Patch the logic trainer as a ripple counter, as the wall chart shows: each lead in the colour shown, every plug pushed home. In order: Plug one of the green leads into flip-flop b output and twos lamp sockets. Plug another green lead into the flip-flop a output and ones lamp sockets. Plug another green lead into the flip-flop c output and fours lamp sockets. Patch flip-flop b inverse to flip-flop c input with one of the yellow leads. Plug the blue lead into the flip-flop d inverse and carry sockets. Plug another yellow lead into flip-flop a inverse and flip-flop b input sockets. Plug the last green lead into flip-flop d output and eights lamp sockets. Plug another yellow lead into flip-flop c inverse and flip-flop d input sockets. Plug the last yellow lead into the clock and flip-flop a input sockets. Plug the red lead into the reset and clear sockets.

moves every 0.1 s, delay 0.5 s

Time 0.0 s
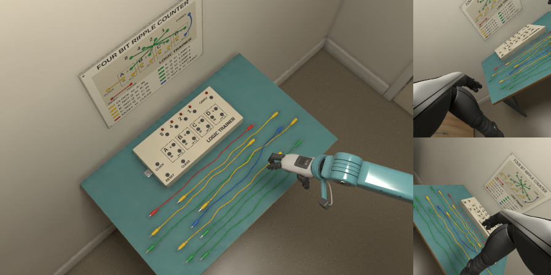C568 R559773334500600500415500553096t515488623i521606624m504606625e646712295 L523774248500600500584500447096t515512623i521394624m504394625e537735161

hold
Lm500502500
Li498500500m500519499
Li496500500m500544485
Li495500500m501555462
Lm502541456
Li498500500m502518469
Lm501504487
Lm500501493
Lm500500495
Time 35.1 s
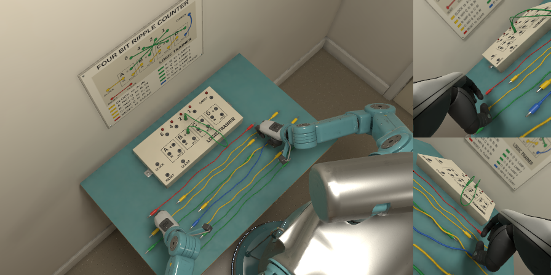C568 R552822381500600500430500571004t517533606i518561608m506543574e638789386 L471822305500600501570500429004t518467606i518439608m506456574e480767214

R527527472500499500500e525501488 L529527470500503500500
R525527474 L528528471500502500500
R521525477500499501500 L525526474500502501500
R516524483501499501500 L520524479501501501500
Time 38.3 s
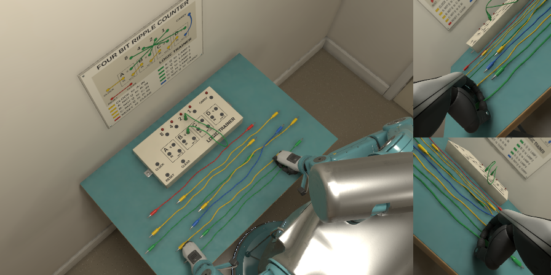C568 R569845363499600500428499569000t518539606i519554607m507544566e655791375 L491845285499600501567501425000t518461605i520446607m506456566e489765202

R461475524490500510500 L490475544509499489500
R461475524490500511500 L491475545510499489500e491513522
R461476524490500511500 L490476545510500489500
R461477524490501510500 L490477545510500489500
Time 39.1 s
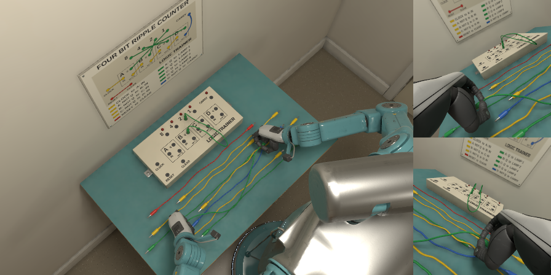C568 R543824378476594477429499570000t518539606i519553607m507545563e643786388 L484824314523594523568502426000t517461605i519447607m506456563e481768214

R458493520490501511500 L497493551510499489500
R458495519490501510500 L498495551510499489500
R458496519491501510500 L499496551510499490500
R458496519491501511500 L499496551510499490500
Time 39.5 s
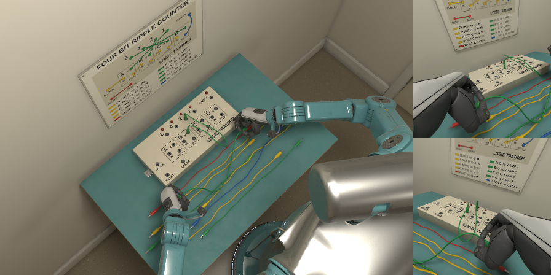C568 R527816386464586464429500571000t518539606i519553607m507545563e635785391 L481816332536586535568501427000t517461605i519446607m506456563e479774224

R458497518490500510500 L499497550510499489500
R460501518491500509500 L498500547509499490500
R468510515493501508500 L496509537507499492500
R478519512495501506500 L495518525505499494500
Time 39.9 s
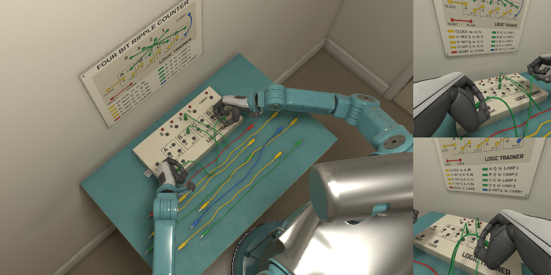C568 R508812394451573452430500571000t518539606i519553607m507545563e621785392 L480812355550573547568500427000t517461605i519446607m506456563e479782241

R488521508497501504500 L495521514504499497500
R494518504 L496517507502499499500
R498511501500500500500 L498510502
hold
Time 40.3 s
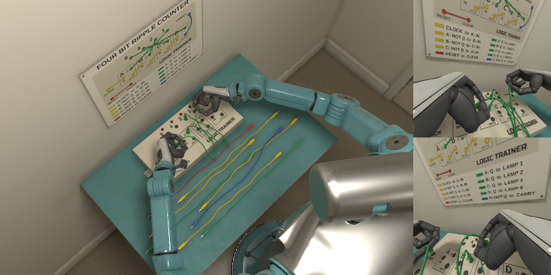C568 R490810402442557442430501571000t518539606i519553607m507545563e604783390 L480810377560557557569500428000t517461605i519446607m506456563e482786260

hold
L500500499500500500500
hold
hold
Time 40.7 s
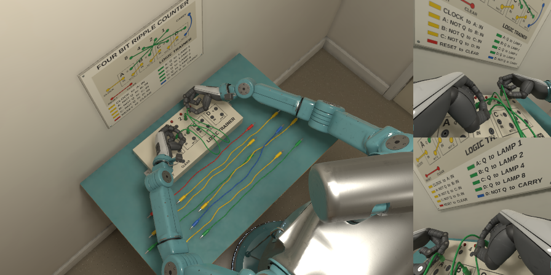C568 R483817405438550440431500572000t518539606i519553607m507545563e594784385 L478817384562550560569500428000t517461605i519446607m506456563e486788269

R500509501501500498500 L500510499501500499500
R499517501503500497500 L501518498
R499516500 L501517498501500499500
R501510501 L500510499
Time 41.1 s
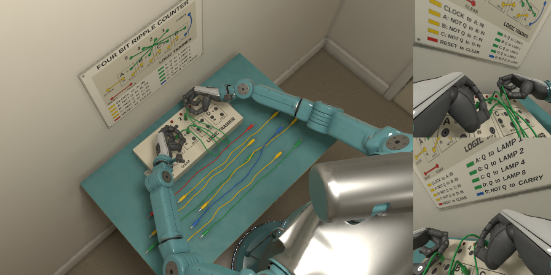C568 R483818405438550440430500572000t518539606i519553607m507545563e593784384 L478818384562550560570500428000t517461605i519446607m506456563e486788269

R502508501 L499508499
R501507500 L499507499
R500505500
R500502501
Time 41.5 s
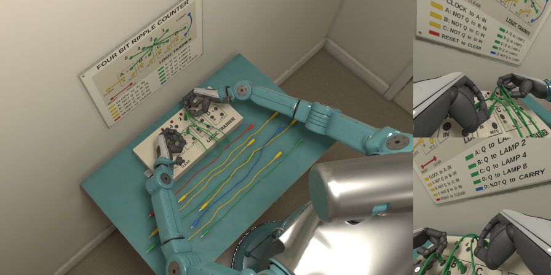C568 R483822405439553441430500572000t518539606i519553607m507545563e592784384 L478822384563548561569500428000t517461605i519446607m506456563e488790270

R501500503500501499500 L498501499499500500500
R502499504 L496500498
R504498507499500499500 L493498497497500500500
R506498508499500498500 L490497496496500501500
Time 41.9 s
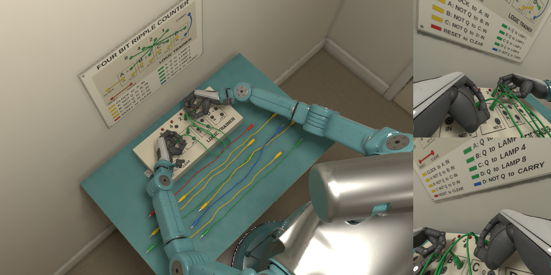C568 R483826406439553441430500572000t518539606i519553607m507545563e590784382 L478825384563548561569500428000t517461605i519447607m506456563e490791271

R507498509499500497500 L490498495495500502500
R507500509499500497500 L489500494495500502500e488491497
R506503508 L491504495496500501500
R504506506500500497500 L493506497496500501500
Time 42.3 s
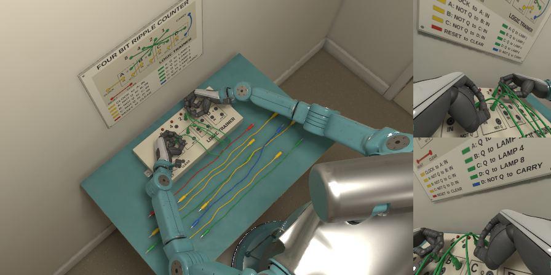C568 R484825407439554441431501572000t518539606i519553607m507545563e590784382 L477825383563548561569499428000t518462605i519447607m506456563e490791271

R504508504504499494500 L497507498494501505500
R504510503507499491500 L497507497492501508500
L498506497493500506500
R502507501502500497500
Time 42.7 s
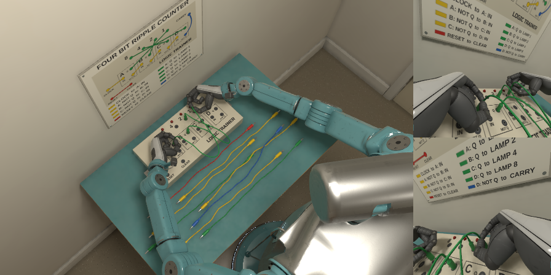C568 R486824410441555441431504572000t518538606i519554608m507545563e591782385 L473824381562554557569496428000t518462605i519446608m506456563e485787269

hold
hold
R501503500 L499503499t501494498i501506497m500499499
R501500500501500499500t500504499i500497498m500500502 L499500500499500501500t501497499i501503498m500500502
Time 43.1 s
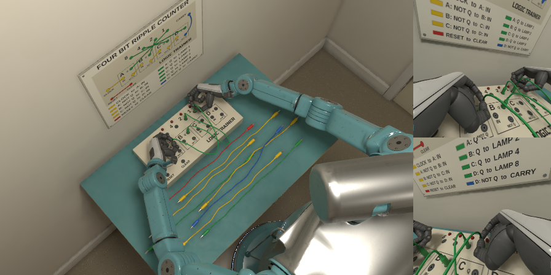C568 R487825412446563444431505572000t518538605i519554608m507545563e591781386 L471826380558562552569495428000t518462605i519446608m506456563e483785270

R500498500505500495500t500499500i500503499m500499507 L499498500495501506500t500502500i500497499m500500504
R500497500510500490500t500495501i499507500e504488511 L500497500491501511500t500505502i499493500m500501509
R500497500513499488500t500494501i499507500 L500497501489501514500t500506502i499493500m500500506
R500497500514499487500m500500502 L500497501488501515500t500504501m500500504
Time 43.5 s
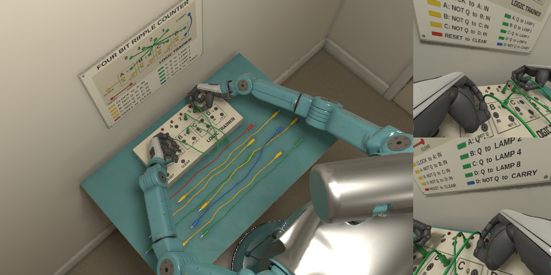C568 R487825412446564444431504572000t518538605i519554608m507545563e591780387 L471826380558564551569495428000t518462605i519446608m506456563e482784270

R499499499514499487500t500498500m499500502 L500498501488500515500i500499500m500500502
R499499499514499487500t500503500i500497500m499500504 L500499500488500515500t500497499i500503500m500500503
R499499499514500487500t500505500i500495500 L501500501488500514500t500495500i500505500m500500503
R499500499514500487500 L501500501488501514500i500505500
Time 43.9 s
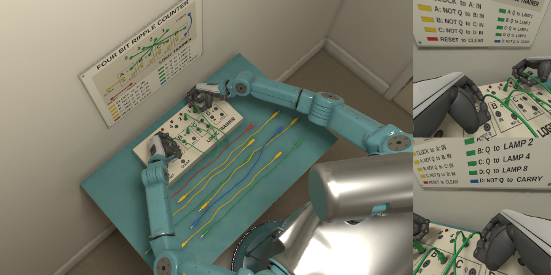C568 R488825412453574452431504572001t518535606i518558607m507544569e593778389 L471825380551574544569496428001t518465606i518441608m506457569e481782270

R499500500513500487500i501495500 L501500501488501515500i501505500
R500500500512500488500i501495500m500500501 L501500501489500514500t500503500i501505500
R500500499508500492500t500501500i501495500 L501500500493500509500i501505500
R500502499t500498499i500499499 L500501500t500502499i500501499
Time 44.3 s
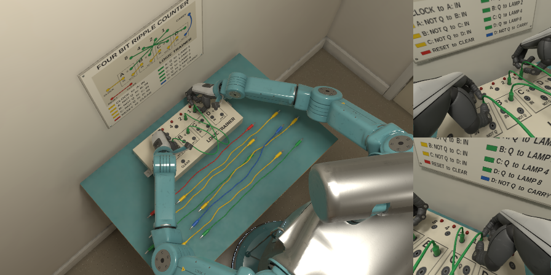C568 R488825413470590469431502572003t517534606i518560608m506543572e590774391 L470825379532590529570498428003t517466606i518440608m506457573e479778274

R500507499t501502498i501496497m500500499 L501507499t500497498i500502498m500500499
R501512499t501507497i501493496m500500497 L502512499t501492496i501506496m500500497
R502515499t501508497i501492497 L502514498t501491496i501507496
R503519498t500505499i500495499m500500497 L502518497t501494499i501504499m500500497
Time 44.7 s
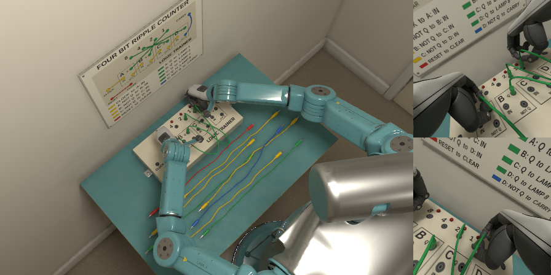C568 R489825413487598487431500572000t517537607i519554609m506543574e584770390 L470826379513598512570500428000t517465607i519446608m506456574e481775282

R503522498t501504499i501496499m500500497 L502520497t501496500i501503500m500500497e502504499
R503521498 L502520497m500500497
R503520497 Lt500497500i500504500
hold
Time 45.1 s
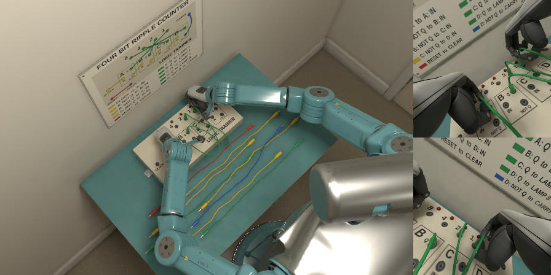C568 R488826413487598488431499572000t517536606i519554607m506543572e583770389 L470827379512598513569501428000t517465605i519447606m506456572e481776282

hold
R503519497
R503517497t500503500i500496500 L502518497t500498501i500503501
R502510499499500499500t500501500i500498500 L501510499499500499500t500499500i500501500
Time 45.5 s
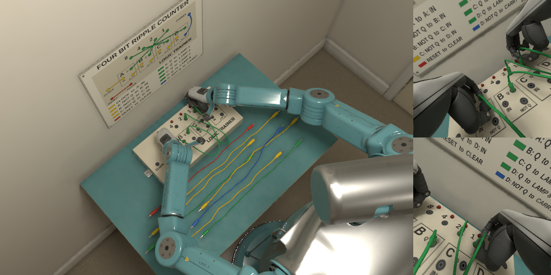C568 R489828413485598489431498572000t518536604i520555606m506543569e583771388 L470828379512598514569502428000t518464604i519445606m507456568e481776281

R500501500500500500500t500499500i500500501 L500501500500500500500t500501500i500500501
R500498500t500498500i500501500 L499498500t500502500i500499500
R501495501t500497500i500502500 L499495500i500498500
R503484502t500498500 L498485498i500497500
R507474504t500500501i499504501m500500502e510489513 L496476494t500501501i499496501m500500502
R519470504501500499500t500500502m500500504e521488520 L495470484499500501500t500501502i499497502
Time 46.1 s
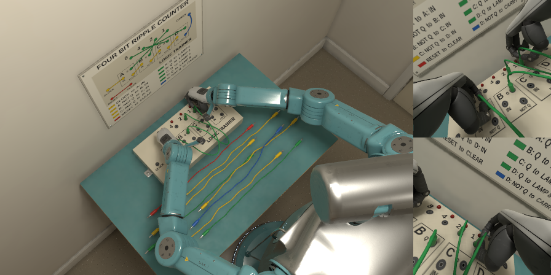C568 R489828413486598488431499572000t518536604i520555606m506543569e584771389 L470828379512598514569502428000t517464604i519445605m507456568e481776281

R532472502502500497500i499503502m500500504 L498471474497500502500i499498502m500500505
R543483495502500497500i499502501 L507481464496500503500m500501503
R550494489501500497500m500500502 L515494456496500502500i500499501m500500502e489499466
R553501486501500497500 L519501453496500502500i500499500m500500502e491501464
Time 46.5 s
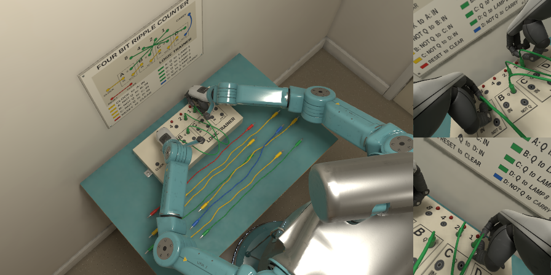C568 R489825414486598489431498572001t518533604i520556606m506543569e585770390 L469825378512598514569502428001t517466604i519443605m507456568e480775280

R553501485502500497500 L520502453496499502500e494501465
R554502485502500496500 L520504453496499502500e496501466
R554502485501499496500 L520505453496500503500e497501466
R553504485501499496500 L520509453496500502500e499501467
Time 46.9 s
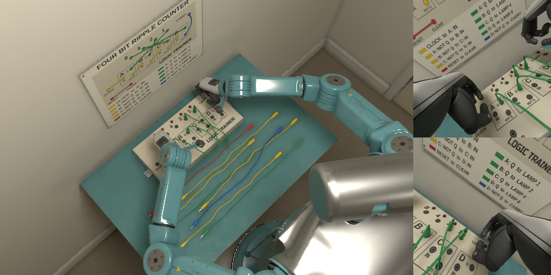C568 R502814414488599491431498573003t518534606i519560608m506543573e598767399 L469814368509599511569502428003t517467606i518440608m507457572e474772272

R553506486502500497500 L519513454496500502500e502501468
R553509486502500497500 L517515459497500502500e503501471
R552512485501500497500 L515514466498500501500
R547514487501500497500 L511511475498500501500
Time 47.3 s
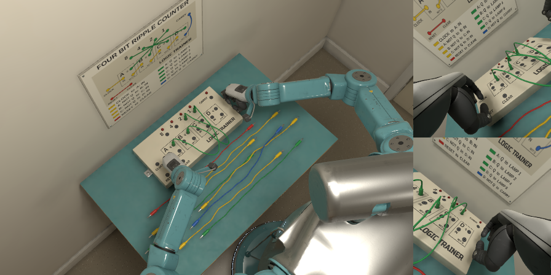C568 R525814409492600495431498573003t518534606i518561608m506543574e619768403 L478814348505600507570501429004t517467606i518439608m507457574e472772256

R541513489501500497500 L507507484
R530510492 L504504492
R519506495500500499500 L501502498499500500500
R509503497
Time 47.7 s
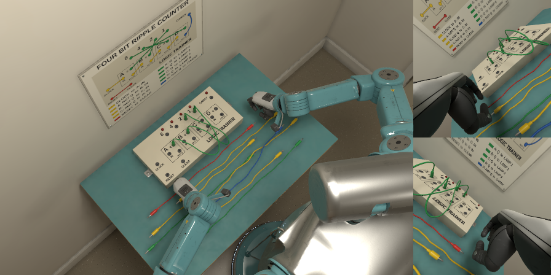C568 R551817402497600498431499572003t518534606i518561608m506543574e644765402 L487820326501600502570501429004t517467606i518439608m507457574e473773240

R503502499
hold
hold
hold
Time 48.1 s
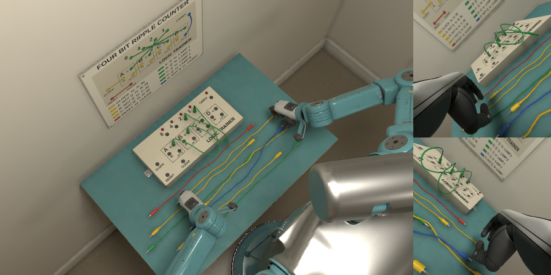C568 R566821398499600500431500572003t518534606i518561608m506543574e654761400 L489822320500600501570501429004t517467606i518439608m507457574e473773236

R507508493 L507508492
R515517485500499500500 L515517484
R521524477501498500500 L521524477
R523528475501498500500 L523527474
R522529477500498500500 L522529476
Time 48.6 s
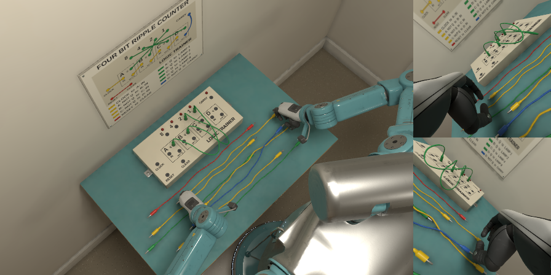C568 R568822398500600500431500572003t518534606i518561608m506543574e656761399 L489822321500600500570500429004t517467606i518439608m507457574e473773237

R518528481500498500500 L519528481e511508489
R512526488501499500500 L512526488501500501500e508507494
R506524493 L505523494
R502518498e496507499 L502519498
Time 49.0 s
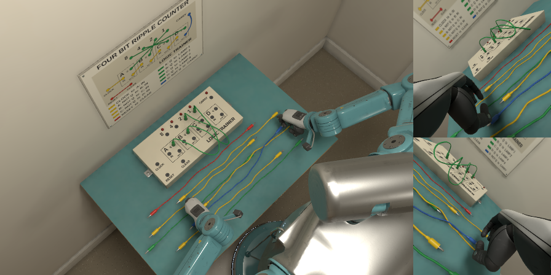C568 R574828392500600500430500571003t518534606i518561608m506543574e659762397 L495828315500600500570500429004t517467606i518439608m507457574e476776232

R500512500 L501513500
R499506500500500501500 L500506500
R500503500
Ri500500501 L500502499
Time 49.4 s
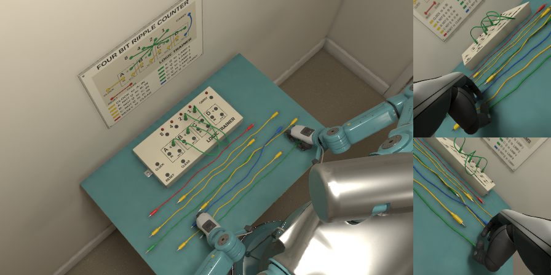C568 R582840384500600501428499569003t518534606i518561608m506543574e663765393 L503840307499600501570501429004t517467606i518439608m507457574e481779227

Rt500502501i500498501 Lt500498501i500502501
Rt500504501i500496501 Lt500495501i500504501
Lt500496500
Ri501495500 Li500505500
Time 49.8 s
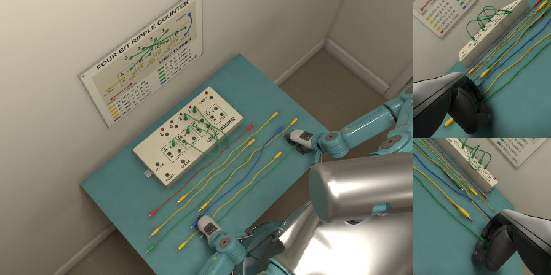C568 R582846383499600501428498569003t518534606i518561607m506543574e662767392 L503846306499600501570502429004t517467606i518439607m507457574e482781227

Ri501495500 Lt500499500i500505500
Rt500502500 Lt500499500i501505500
Rt500498500i499500500 Lt500498500i501505500
Rt500501499i500497499m500501499 Lt500502499i500501499
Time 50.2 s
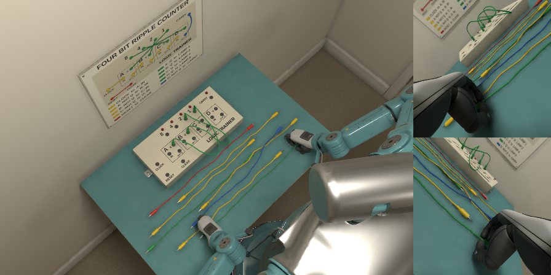C568 R582846383498600501428498569000t518536606i518559608m506543574e662767392 L503846306499600502570502429000t517464607i518441608m507457574e482781227

Rt501504497i501495497m500500497 L501502499t501498498i501504498m500500499
Rt501506497i501494497m500500497 Lt501495497i501506497m500500497
Rm500500497 Lt501493497i501507497
Rm500500497 Lm500500497
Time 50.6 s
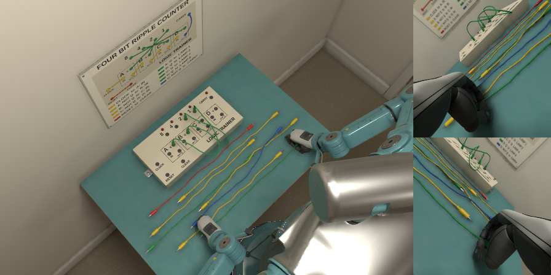C568 R582846383498600501428498569000t518538607i519555608m506543574e662767392 L503846306499600502570502429000t517462607i519444608m507457574e482781227

Rm500500497 Lm500500497
Ri501495498m500500497 Lm500500497
Rm500500497 Lm500500497
R500499500 L500500500m500500497
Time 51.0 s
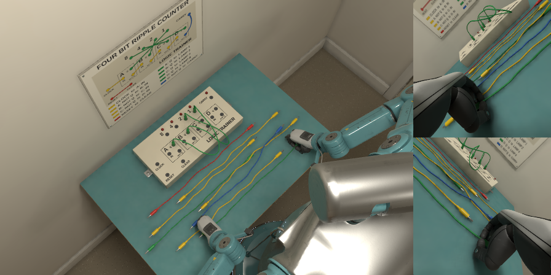C568 R582846383499600501428498569000t518538605i519554606m506543571e662767392 L503846306499600502570502429000t518462605i519446607m507457572e482781227

R498490503499500501500m500500497 L497490503501499498500
R493479508497500503500 L494480508503499496500m500500497
R485475512495500505500 L491475517505499494500
R479475516493500506500i501495498m500501498 L488475526507498493500
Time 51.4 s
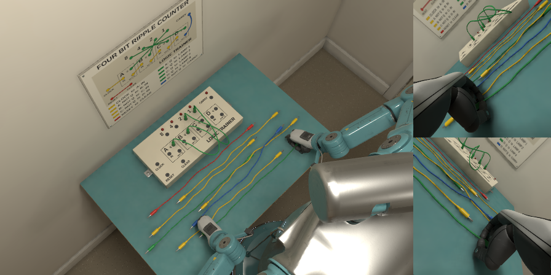C568 R582846383499600501428498569000t518538605i519553606m506543567e662767392 L503846306499600501570502429000t518461606i519446607m507457569e482781227

R472475520492500507500 L486475535508497491500i501506497m500499498
R467475523491501509500 L485475541509497490500e489493518
R465476524491501510500 L485475543509497489500
R465476524491500509500 L485475544510497489500
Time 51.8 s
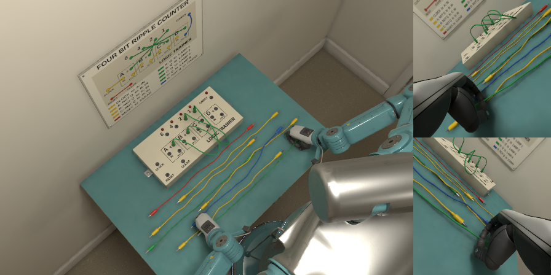C568 R580840385496600498428498570000t518538606i519553607m506543564e663764393 L502840309503600504571501429000t518461606i519447607m507457565e481779227

R466476524491500509500 L486476544510497489500
R465477524491501510500 L486477544510497489500
R464480524491501510500e480499510 L486479545510497489500
R462482524491500510500 L487483546510497489500
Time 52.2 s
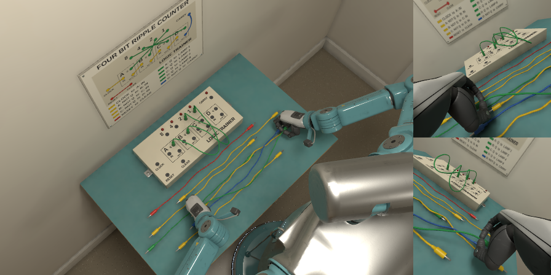C568 R566829394484598486429499570000t518538606i520553607m506544563e661760397 L496829325516597517574500432000t518461606i519447607m507456563e477776232

R461486524491500509500 L488487547510497489500e501503530
R461490524490501509500 L489490549510497489500e503504532
R460493524490501510500 L490493550510497490500e506505534
R460495524491501510500 L491495550510496490500
